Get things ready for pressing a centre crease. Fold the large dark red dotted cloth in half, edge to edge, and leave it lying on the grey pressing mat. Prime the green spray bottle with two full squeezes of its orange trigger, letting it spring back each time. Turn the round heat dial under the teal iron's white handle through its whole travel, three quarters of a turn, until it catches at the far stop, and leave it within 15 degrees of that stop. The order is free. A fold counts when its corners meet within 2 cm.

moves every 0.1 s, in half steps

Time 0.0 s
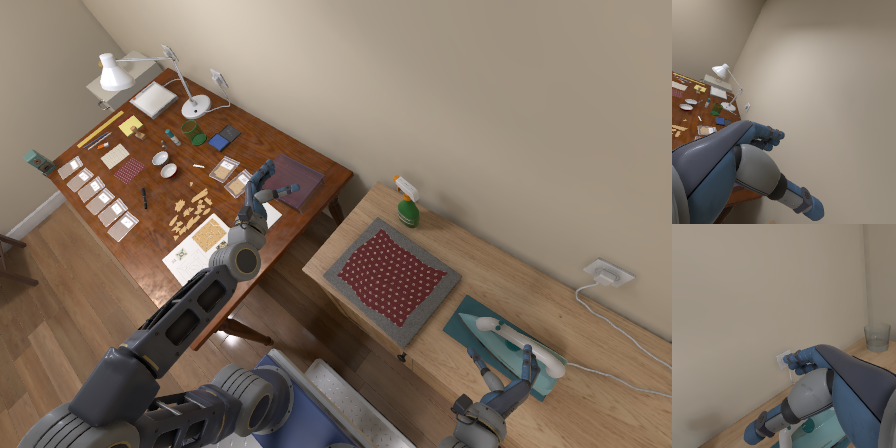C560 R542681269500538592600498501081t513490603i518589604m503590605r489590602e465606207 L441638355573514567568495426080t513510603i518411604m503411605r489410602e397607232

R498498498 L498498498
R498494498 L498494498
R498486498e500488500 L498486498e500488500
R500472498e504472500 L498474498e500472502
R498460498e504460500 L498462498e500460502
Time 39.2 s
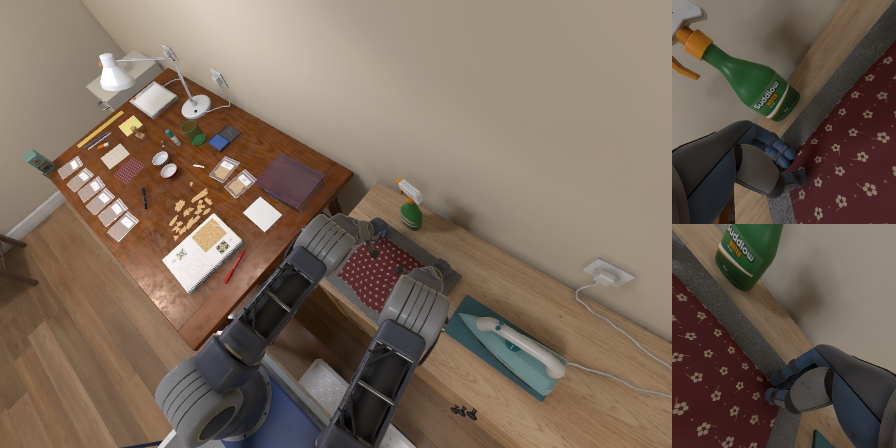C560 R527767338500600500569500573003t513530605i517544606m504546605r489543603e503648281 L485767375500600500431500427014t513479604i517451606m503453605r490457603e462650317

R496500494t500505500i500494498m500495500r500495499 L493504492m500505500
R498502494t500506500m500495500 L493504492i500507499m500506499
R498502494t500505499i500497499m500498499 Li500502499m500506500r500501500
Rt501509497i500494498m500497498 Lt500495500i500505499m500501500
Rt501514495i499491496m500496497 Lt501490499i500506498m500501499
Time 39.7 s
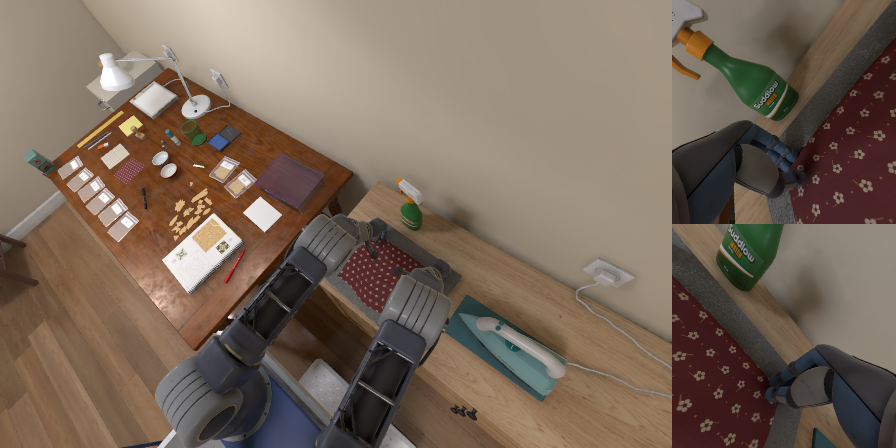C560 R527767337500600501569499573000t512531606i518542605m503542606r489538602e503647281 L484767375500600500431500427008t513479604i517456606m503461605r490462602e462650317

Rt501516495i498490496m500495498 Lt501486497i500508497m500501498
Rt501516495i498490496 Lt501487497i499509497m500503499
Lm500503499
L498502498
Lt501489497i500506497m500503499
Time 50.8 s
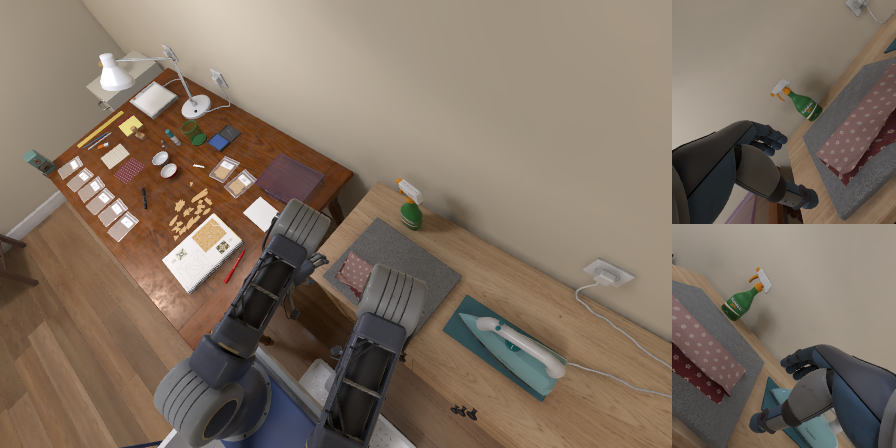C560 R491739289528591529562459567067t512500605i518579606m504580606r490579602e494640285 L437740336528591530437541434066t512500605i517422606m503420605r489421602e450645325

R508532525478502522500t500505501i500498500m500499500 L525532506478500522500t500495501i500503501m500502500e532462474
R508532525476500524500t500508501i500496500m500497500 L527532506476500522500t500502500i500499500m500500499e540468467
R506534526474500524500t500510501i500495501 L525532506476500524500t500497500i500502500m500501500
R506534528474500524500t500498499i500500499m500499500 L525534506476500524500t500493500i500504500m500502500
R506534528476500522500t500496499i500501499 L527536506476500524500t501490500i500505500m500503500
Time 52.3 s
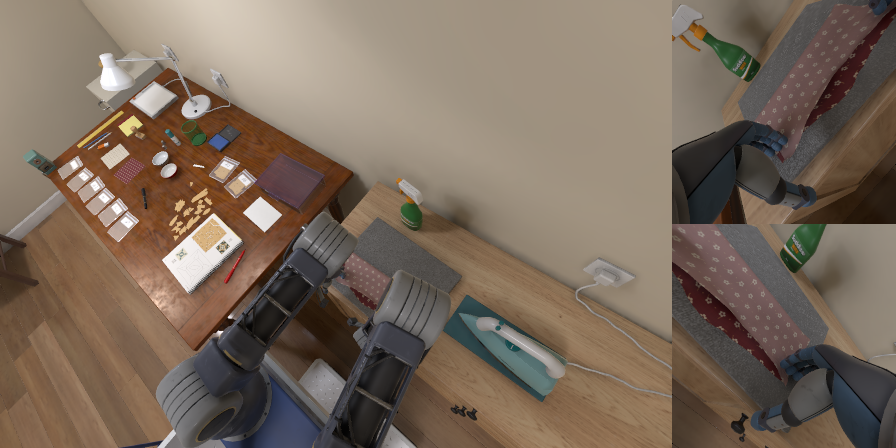C560 R489765296490599488568515572064t512501605i518577605m504578606r490578602e502637280 L444765334489599489432485428063t512498604i517423605m504423605r489421602e464643314

R498504496 L498506496
hold
Rm500499500
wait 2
R498484496 L498486496
R498468494500500500500t500497500i500503500m500502500r500503500 L496470494500500500500t500504500i501496500m500496501r500497500
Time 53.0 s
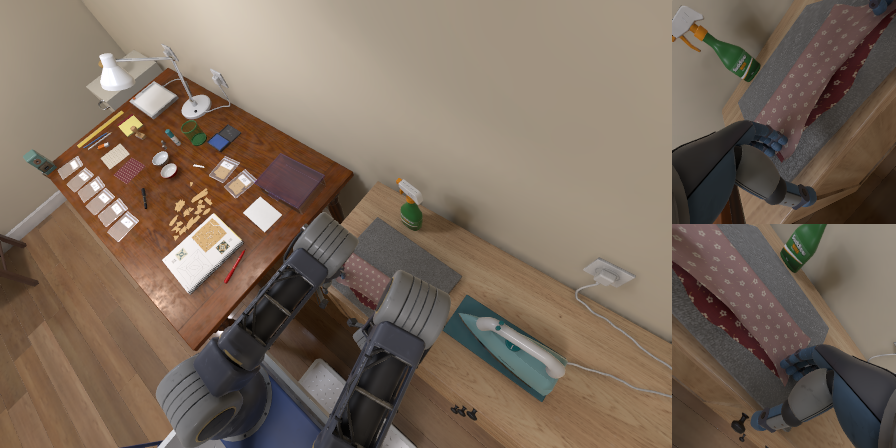C560 R489765296490599488568515572064t512501605i518577605m504578605r490578602e502637280 L443765334490599489432485428063t512498604i517423605m503422605r489421602e464643314

R497454492508500493500m500503500 L492454497506500494500
R499446486515500487500e499470492 L486446499513500487500i500497500m500497500r500498500
R501446480519500483500e502480494 L482446499519500483500
R500450476521500480500 L480448499522500478500
R500450476522500478500 L478450500522500478500e475500520
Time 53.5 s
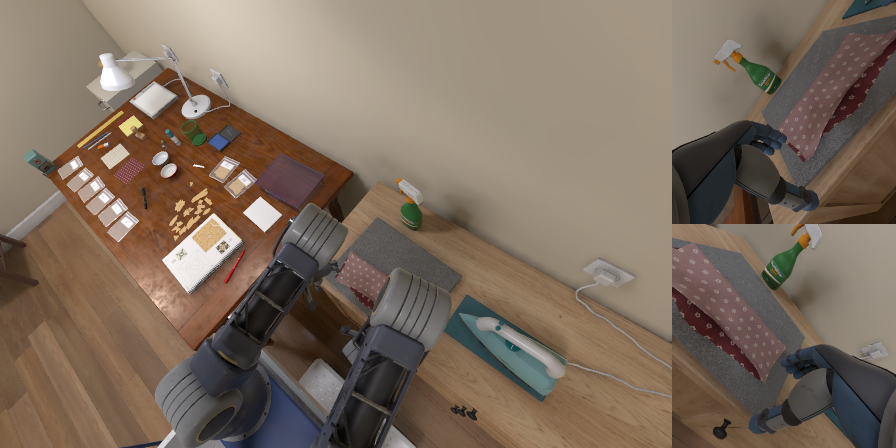C560 R490751293502600501569498573069t512498605i518580605m504580605r490581602e501630279 L440752334502600502431503428071t512502604i518419605m503419605r489419602e460637316

R500450476524500478500 L478450502522500478500e473506520
R500452476524500478500 L478452500522500478500e470506524
R500454478523500480500 L478454500523500480500
R501460482519500483500 L484462499519500483500
R501470486513500487500 L488472499513500487500
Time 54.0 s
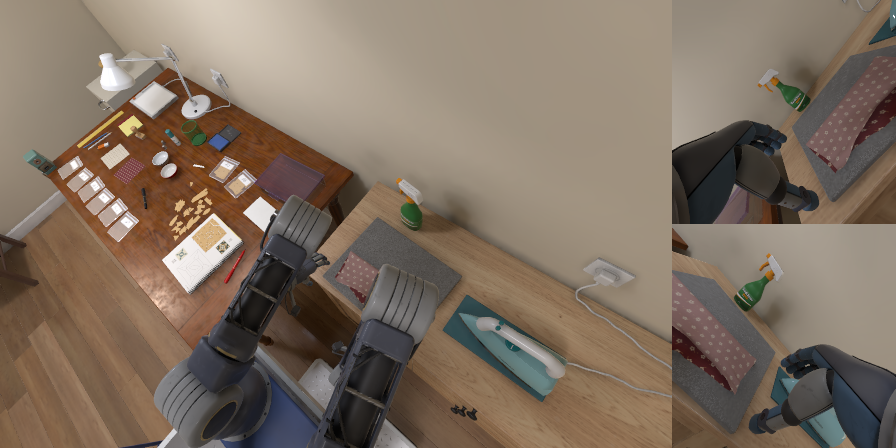C560 R491739288521595522566470569070t512498605i518580605m504580605r490581602e497632282 L436739336521595522434530431071t512502604i518419605m503419605r489419602e452638322

R499484490 L494484498507500491500
R500494496502500498500
hold
R498500498
hold
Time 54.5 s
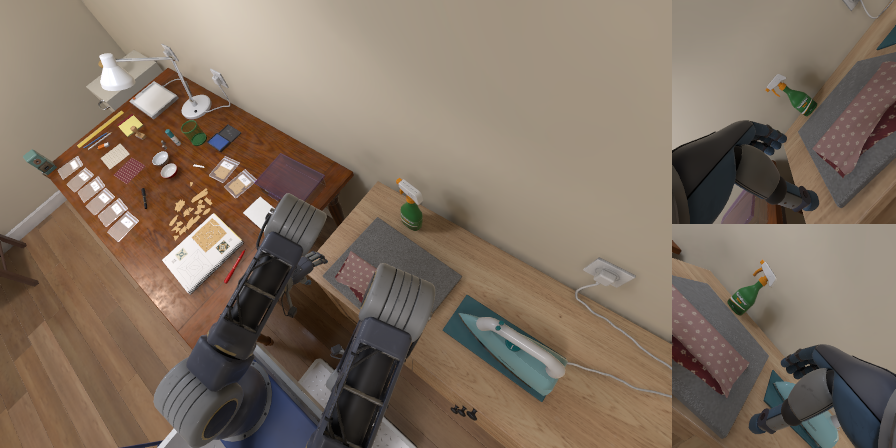C560 R491737287524594524564466569070t512498605i518580605m504580605r490581602e496633282 L435737336524594525435535432071t512502604i518419605m503419605r489419602e450638324

hold
hold
hold
hold
hold
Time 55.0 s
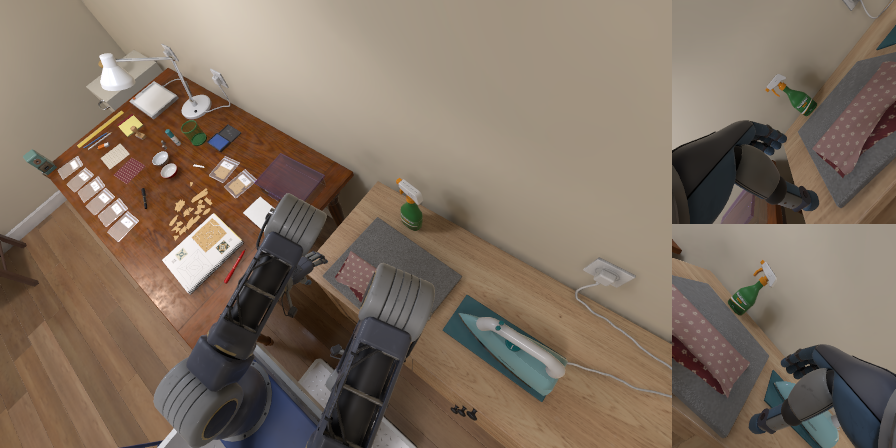C560 R491737287524594524564466569070t512498605i518580605m504580605r490581602e496633282 L435737336524594525435535432071t512502604i518419605m503419605r489419602e450638324

hold
hold
hold
hold
hold
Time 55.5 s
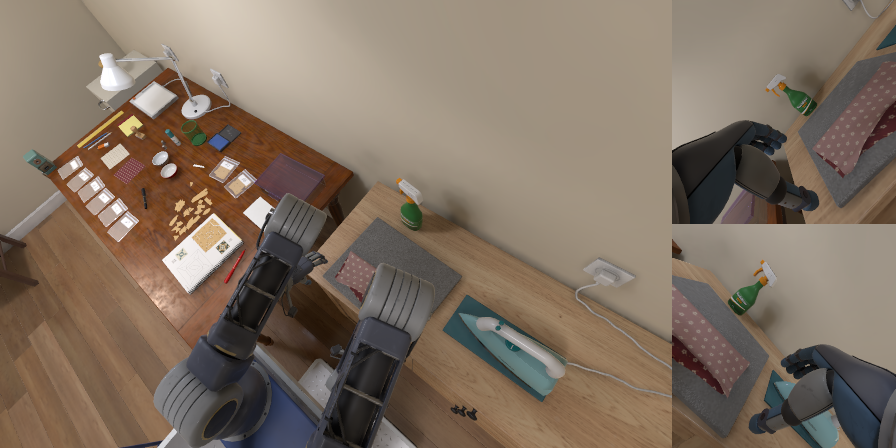C560 R491737287524594524564466569070t512498605i518580605m504580605r490581602e496633282 L435737336524594525435535432071t512502604i518419605m503419605r489419602e450638324

done
